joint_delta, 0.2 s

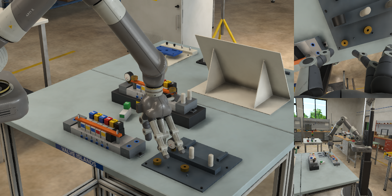R joints 28 40 1 105 -12 41 51, 535 -245 102, -1 0 -100, 5 -100 0, 56, tips 0 -40 176, 30 123 158, 0 39 178, -30 125 157. Torso joints 880. Base. Camera -142 -1549 938, 41 81 -42, 89 -46 -2

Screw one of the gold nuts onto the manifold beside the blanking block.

R498529491486516478527500t500500500i500502498m500500500r500500500 B500500500
